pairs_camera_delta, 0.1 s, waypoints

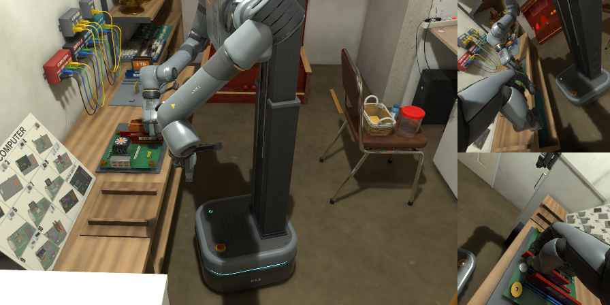R -265 -65 1440, 3 83 56, -1 56 -83, 1, tips 16 38 122, 24 55 125, 6 55 124, -14 43 56. L -118 59 1119, 0 80 60, 22 58 -78, 16, tips 17 -24 108, 26 -69 109, 6 -44 75, -13 -40 66. Base. Camera 872, 0 -80 -60

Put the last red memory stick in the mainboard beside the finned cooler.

R: position x=+0 y=+0 z=+0 rotation rx=+0.5 ry=+0.0 rz=-0.6 grip=+1 thumb thumb_x=+0 thumb_y=-1 thumb_z=+0 index index_x=+0 index_y=+1 index_z=+0 middle middle_x=+0 middle_y=+1 middle_z=+0 ring ring_x=+0 ring_y=+0 ring_z=+0 | L: position x=+0 y=+0 z=+0 rotation rx=+0.0 ry=+0.1 rz=+0.4 grip=+1 thumb thumb_x=+0 thumb_y=+1 thumb_z=+0 index index_x=+0 index_y=+0 index_z=+0 middle middle_x=+0 middle_y=+0 middle_z=+0 ring ring_x=+0 ring_y=+0 ring_z=+0 | base forward=+0 left=+0 turn_left=+0.0
